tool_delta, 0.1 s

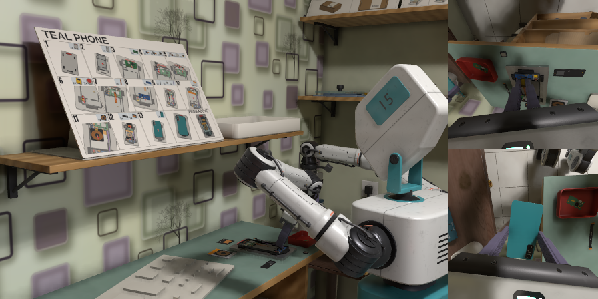R 329 486 1817, 0 100 0, -74 0 -67, 78. L 194 498 1527, -25 85 45, -51 28 -81, 12. Base. Camera 541, 0 13 99, 100 -1 0

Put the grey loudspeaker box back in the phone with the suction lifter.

R500500500500500500491 L494497494497501501488 B500500500
